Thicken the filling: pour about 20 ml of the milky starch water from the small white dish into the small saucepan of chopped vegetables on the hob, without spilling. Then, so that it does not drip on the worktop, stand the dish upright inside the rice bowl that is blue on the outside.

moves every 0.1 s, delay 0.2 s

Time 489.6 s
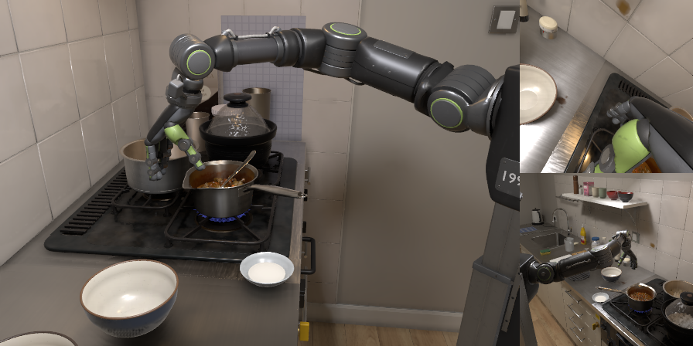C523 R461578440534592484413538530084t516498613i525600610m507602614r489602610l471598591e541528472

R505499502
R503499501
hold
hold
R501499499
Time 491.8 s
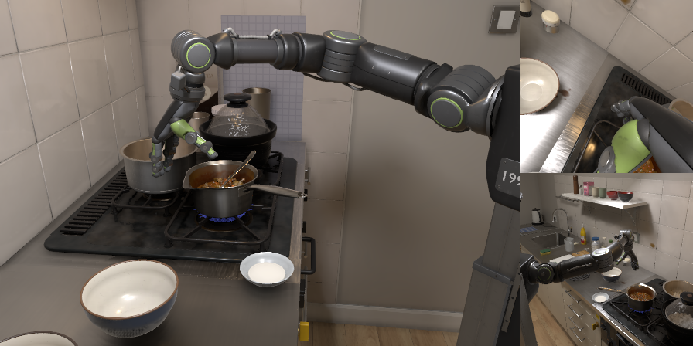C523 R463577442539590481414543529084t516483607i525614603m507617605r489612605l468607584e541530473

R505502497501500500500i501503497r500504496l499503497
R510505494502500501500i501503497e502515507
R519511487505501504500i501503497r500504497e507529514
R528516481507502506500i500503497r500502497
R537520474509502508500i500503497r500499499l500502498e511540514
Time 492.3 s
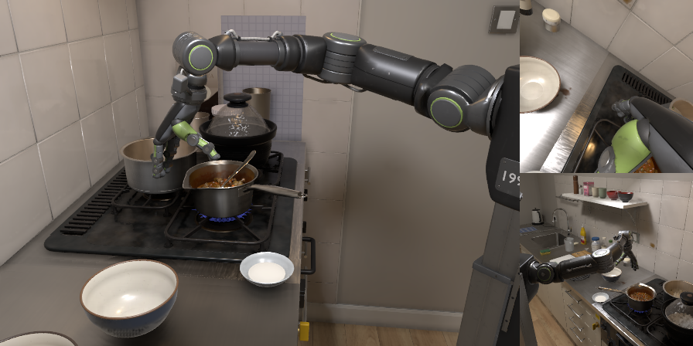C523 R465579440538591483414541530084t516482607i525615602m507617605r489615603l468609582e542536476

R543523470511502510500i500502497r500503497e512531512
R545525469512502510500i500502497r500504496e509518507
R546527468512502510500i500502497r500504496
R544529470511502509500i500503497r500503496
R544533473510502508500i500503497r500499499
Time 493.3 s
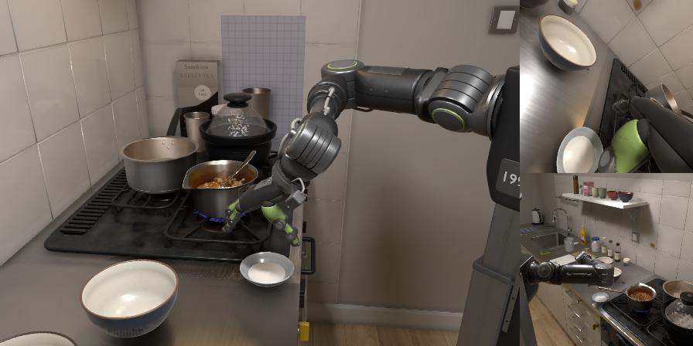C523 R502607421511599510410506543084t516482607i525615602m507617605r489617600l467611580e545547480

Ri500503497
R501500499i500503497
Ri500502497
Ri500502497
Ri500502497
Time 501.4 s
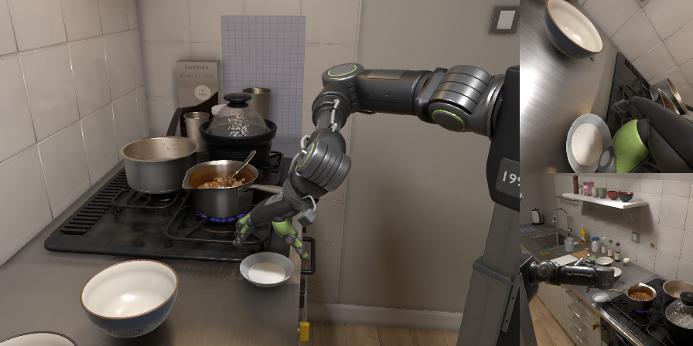C523 R504612422511599511410505543084t516482607i525615602m507617605r489617600l467611580e546548480

R500525508i501502497
R501523505i501502497
R501518501i500502497
R501514499i500503497
R501509499i500503497
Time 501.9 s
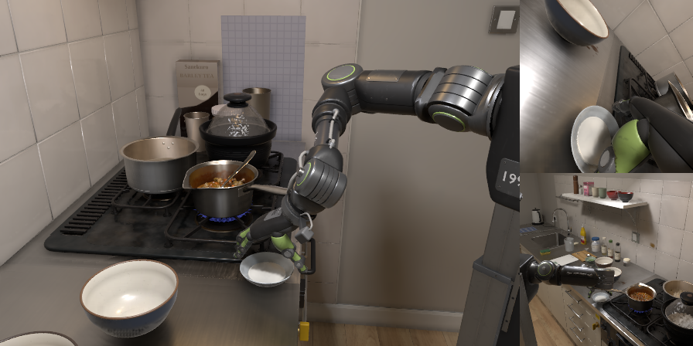C523 R504622425511599510410506544084t516482607i525615602m507617605r489617600l467611580e546549480

Ri500502497
Ri500502496
Ri500502495
hold
Ri500498500
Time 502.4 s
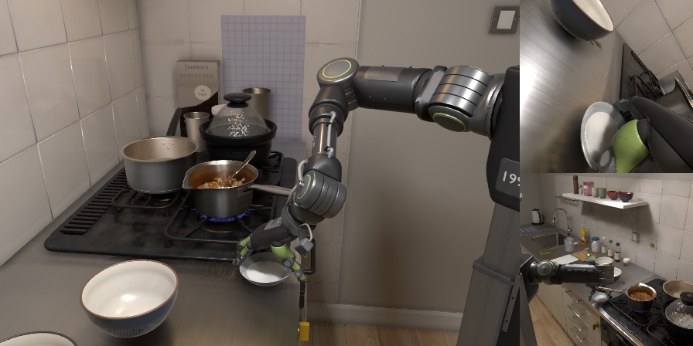C523 R504626425511599510410505544084t516482607i525618600m507617605r489617600l467611580e544546478

Ri500497503
R500499499
R499499499
hold
hold
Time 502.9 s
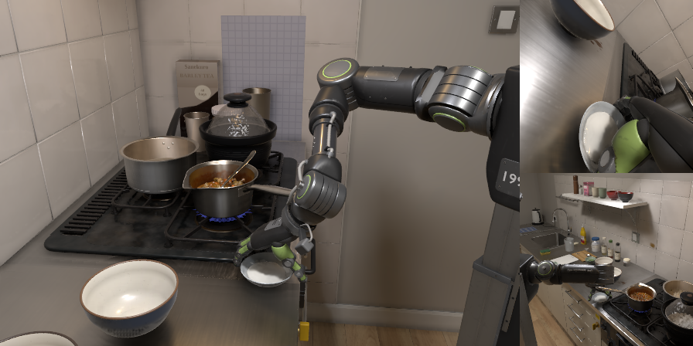C523 R504626425511599510410506544084t516482607i525616600m507617605r489617600l467611580e543546478

hold
R501500499
Rt500503502l498497503
Rl500497503
Rt501507503l501497503
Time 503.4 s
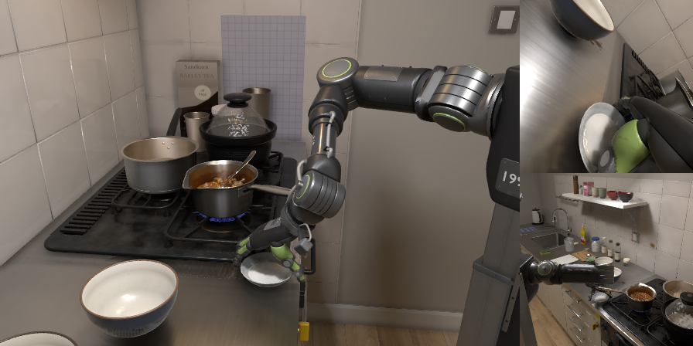C523 R504626425511599510410505544084t516482607i525615600m507617605r489617600l467610581e543545478

Rt501509504l502497503
Rt502512504l502497502
Rt502512504
Rt502513504l501498501
Rt501512503l501498501
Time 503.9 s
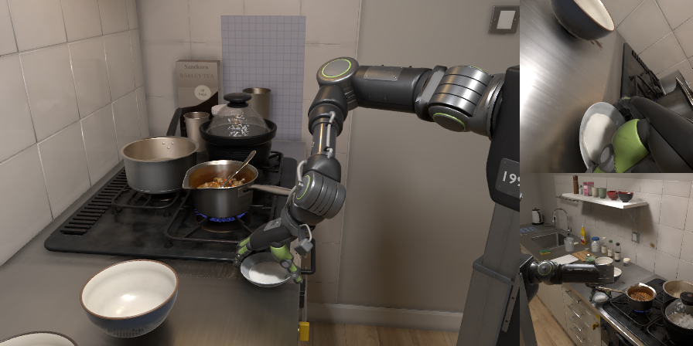C523 R504626425511599510410506544084t517493612i525615600m507617605r489617600l469604586e543545478

Rt501509502
Ri500496502l500498501
Rt500506501l500498501
hold
Rl501498501
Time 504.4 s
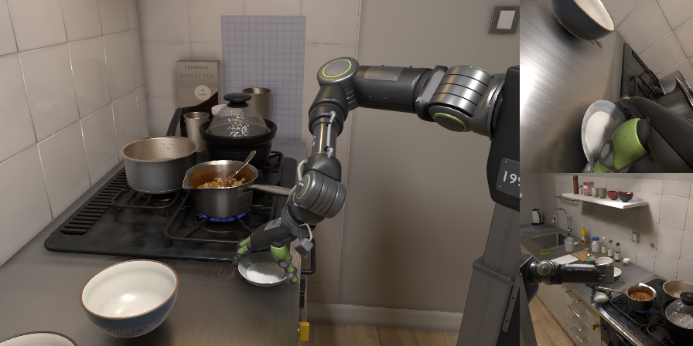C523 R504626425511599510410506543084t518498614i525617599m507617605r489617600l470601588e543546478

hold
hold
hold
hold
hold
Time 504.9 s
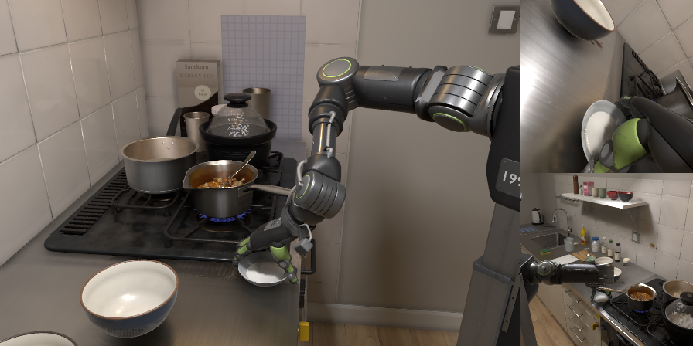C523 R504626425511599510410506544084t518499614i525617599m507617605r489617600l470599589e543546478

R501496499
R501490498
R500480496499499499500
R499471495
R497463498500498498500
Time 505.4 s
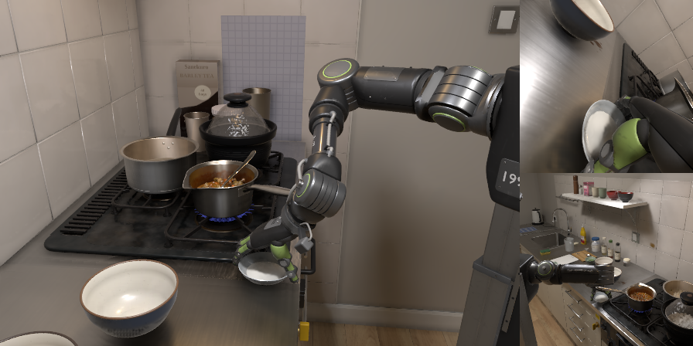C523 R504624425511599510410506543084t518499614i525617599m507617605r489617600l470599589e545548480

R493457502501497499500
R489455508500496499500
R485456514500496499500
R483458518500495500500
R482461521501495500500
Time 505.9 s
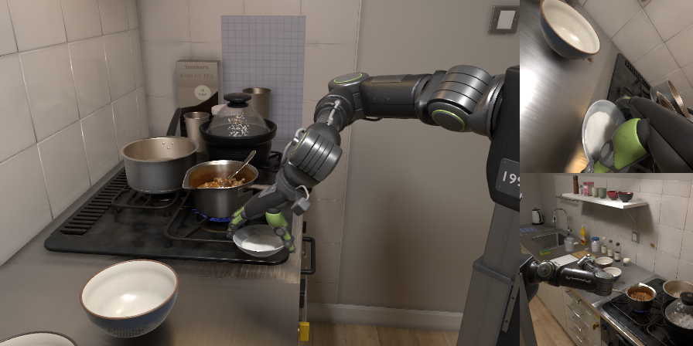C523 R501605426513599510408508539084t518499614i525617599m507617605r489617600l470599589e552556484

R479470527501494500500e513515504
R477481534501493500500
R475491539500493501500
R476497541500493501500
R476499541501493500500
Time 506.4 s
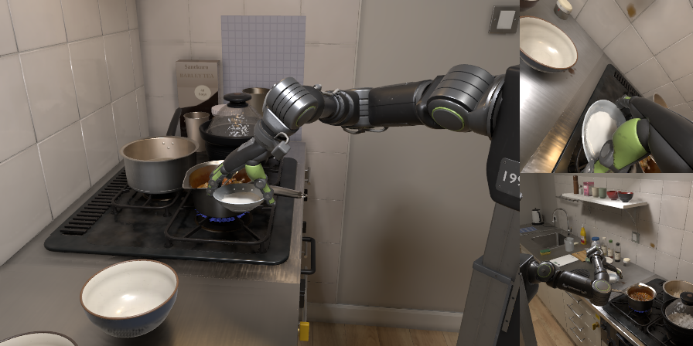C523 R490590440513599511405509529084t518499614i525617599m507617605r489617600l470599589e559563486

R476499541501493500500
R476499540501493501500
R477499539500493501500e503504500
R480499534501494501500e499502499
R483499527501495501500e498500499
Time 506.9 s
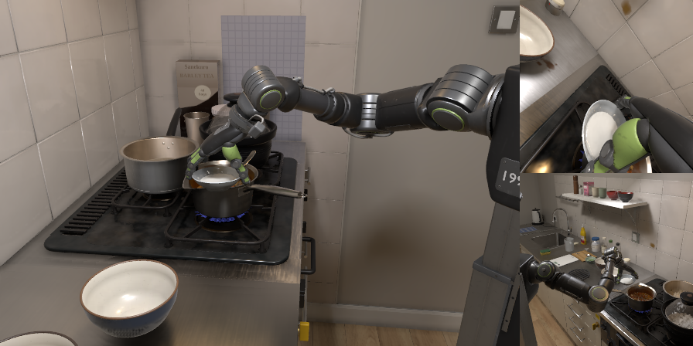C523 R477590461511599513402509518084t518499614i525617599m507617605r489617600l470599589e563565488

R488499519
R493498512500498500500
R497498506
hold
R500499499501500501500
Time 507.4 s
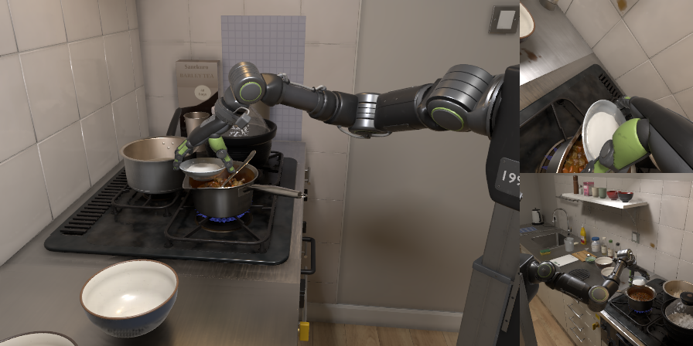C523 R470590472510599514401509511084t518499614i525617599m507617605r489617600l470599589e562564487

hold
R501499498
hold
hold
hold
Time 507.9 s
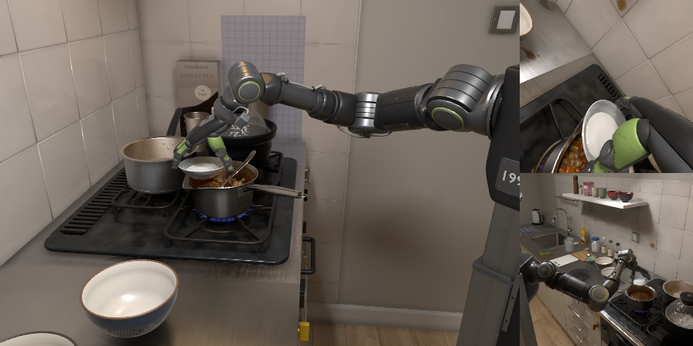C523 R470590472510599514401508511084t518499614i525617599m507617605r489617600l470599589e562564487

hold
R500499498
R500499498497500501500
R500500498493500501500
R501500500490500501500
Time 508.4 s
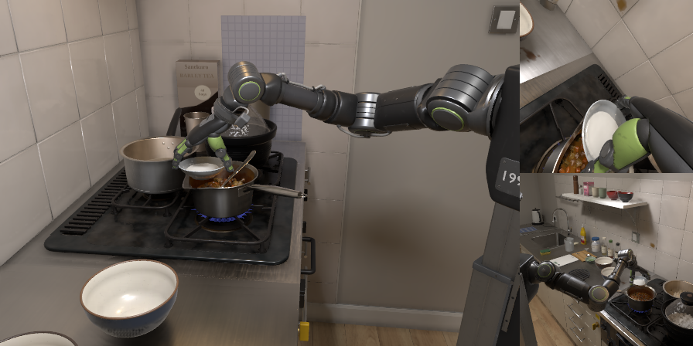C523 R470590472510599514401508511084t518499614i525617599m507617605r489617600l470599589e562564487

R501501500489500501500
R501500500489500502500
R501499499490500502500
R501499499491500501500
R501499499492500501500
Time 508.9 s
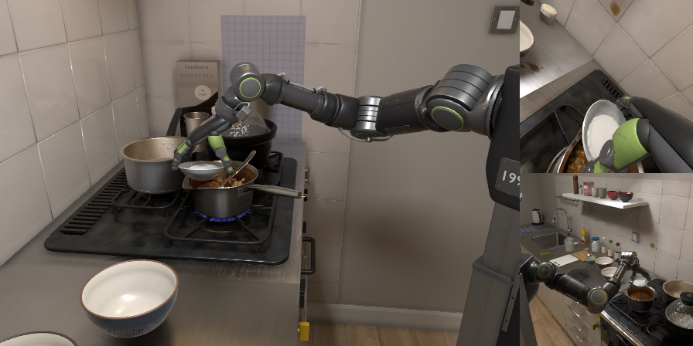C523 R470591471507600497401508510084t518499614i525617599m507617605r489617600l470599589e565568487

R501499500494500501500
R501499499496500501500
R500499499496500500500
R500499499496500500500
R500499499496500501500
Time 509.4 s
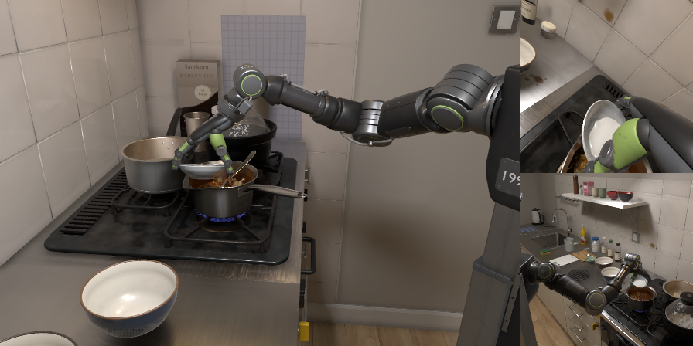C523 R470591471506599486401507509084t518499614i525617599m507617605r489617600l470599589e565570486

R501499499496500501500
R501498499496500501500
R501498500496500500500
R501499499496500500500e499505497
R501499499496500500500
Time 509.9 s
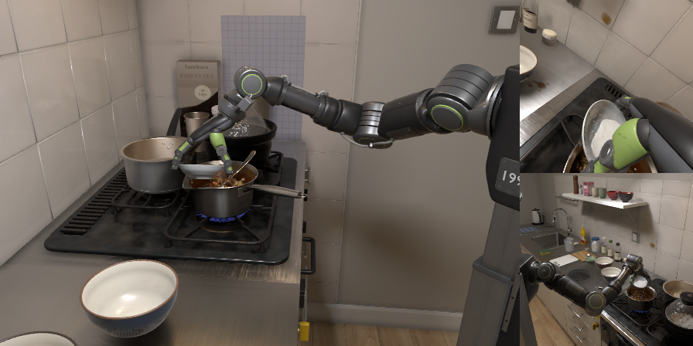C523 R470591471505598479401507508084t518499614i525617599m507617605r489617600l470599589e566571486

R501500499497500501500
R501499499497500501500
R501499499
hold
hold
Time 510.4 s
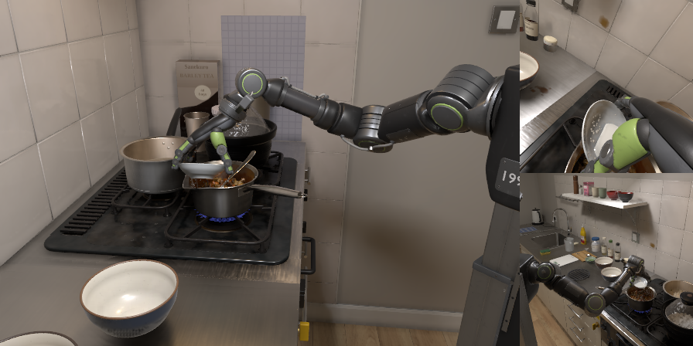C523 R470591471505596473401507508084t518499614i525617599m507617605r489617600l470599589e566572485

hold
hold
hold
hold
hold
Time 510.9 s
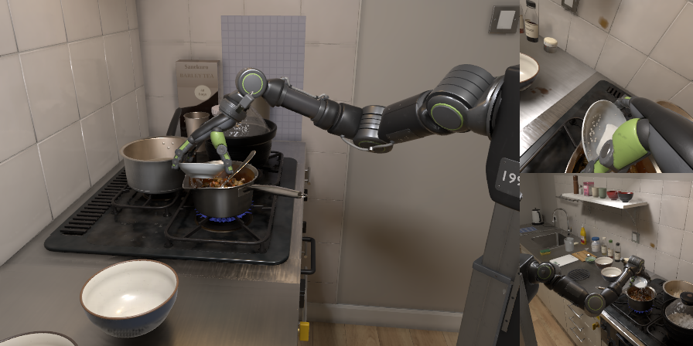C523 R470591471505596472401507508084t518499614i525617599m507617605r489617600l470599589e566572485

hold
hold
hold
hold
hold
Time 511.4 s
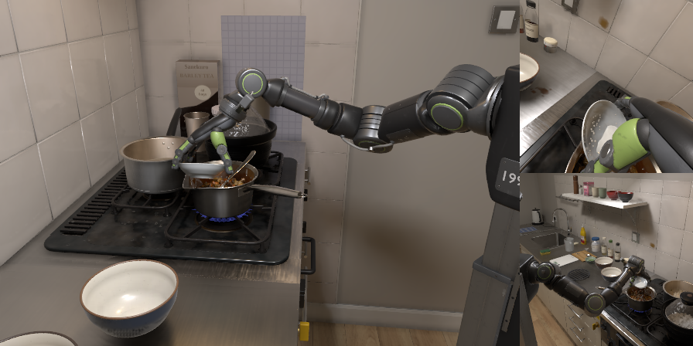C523 R470591471505596472401507508084t518499614i525617599m507617605r489617600l470599589e566572485

hold
hold
hold
R500499499502500500500
R500499499506500499500
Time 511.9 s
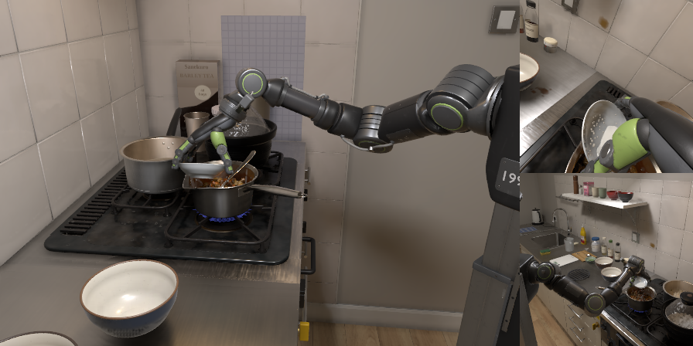C523 R470591471505596472401507508084t518499614i525617599m507617605r489617600l470599589e566572485

R501499499510500499500
R501499499514500498500
R501498498516500498500
R500498498517500498500
R500497498517500498500
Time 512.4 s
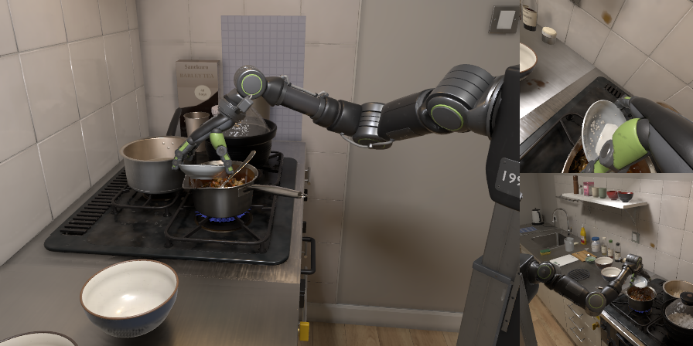C523 R470591471507599487401508509084t518499614i525617599m507617605r489617600l470599589e565569487

R500497499516500498500
R501497499513500499500
R501497499510500499500
R501498498507500499500
hold
